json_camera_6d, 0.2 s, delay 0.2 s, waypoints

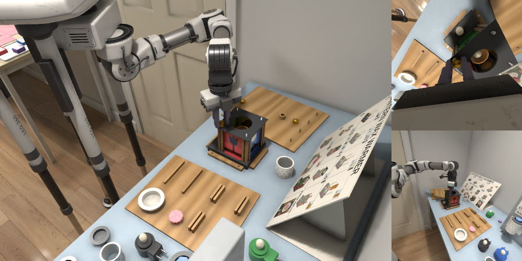R 80 -27 936, 8 74 67, 93 -30 23, 22. Base. Camera 754, -8 -74 -66
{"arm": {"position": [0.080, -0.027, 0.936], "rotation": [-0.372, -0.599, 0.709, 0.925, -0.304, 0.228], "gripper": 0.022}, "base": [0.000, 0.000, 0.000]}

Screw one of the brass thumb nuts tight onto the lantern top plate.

{"arm": {"position": [0.081, -0.027, 0.936], "rotation": [-0.326, -0.606, 0.725, 0.941, -0.279, 0.190], "gripper": 0.033}, "base": [0.000, 0.000, 0.000]}
